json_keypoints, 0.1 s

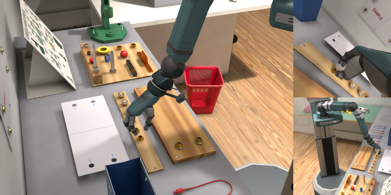R 392 498 33, 0 0 -100, 58 82 0, 23, tips 15 28 124, 24 66 126, 6 66 125. Base. Camera -135 1216 811, 46 -66 -59, -82 -57 0
{"arm": {"points": [391.5, 497.1, 153.0, 379.1, 479.8, 32.9, 404.2, 515.3, 33.1], "thumb": [14.5, 27.7, 124.4], "index": [23.7, 66.2, 125.8], "middle": [6.0, 66.1, 125.2]}, "base": [0.0, 0.0, 0.000]}

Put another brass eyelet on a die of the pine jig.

{"arm": {"points": [390.7, 496.7, 145.8, 378.3, 479.4, 25.8, 403.3, 514.9, 25.9], "thumb": [14.6, 27.0, 124.5], "index": [23.7, 66.7, 125.8], "middle": [6.0, 65.3, 125.3]}}
